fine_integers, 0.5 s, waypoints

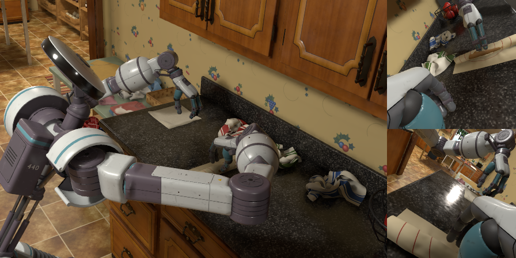R 678 -136 964, 1 21 -98, 2 98 21, 36, tips 21 30 153, 30 86 155, 6 87 154. L 751 192 1036, 0 0 -100, -42 91 0, 45, tips 21 -26 153, 30 -91 155, 6 -91 154. Base. Camera -399 -1274 1957, 56 68 -47, 79 -61 6
67849,-13573,96387,273,31177,3264,3581,2148,3025,15283,2970,8576,15456,579,8716,15414,75095,19218,103642,6794,-30638,-6,4485,2092,-2564,15278,2959,-9075,15474,577,-9103,15449,0,0,0

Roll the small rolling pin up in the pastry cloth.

67802,-14292,95787,270,30292,7827,3341,2155,3054,15339,2975,8514,15429,579,8576,15415,75081,19214,103613,6788,-30632,-16,4507,2107,-2538,15280,2955,-9081,15471,580,-9110,15445,2,-1,-1
